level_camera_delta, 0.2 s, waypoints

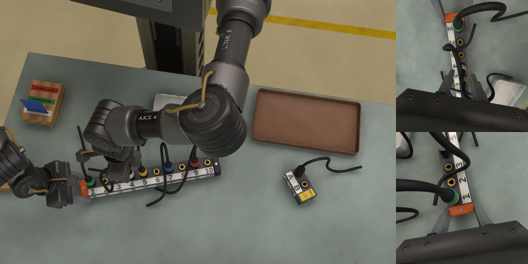R -309 1252 324, 49 87 9, 18 0 -98, 50. L -184 1167 355, 0 100 0, 12 0 99, 35. Base. Camera 1274, 0 93 36, 100 0 0

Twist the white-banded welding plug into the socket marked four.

R500500500500500500490 L500522500500500500500 B500500500
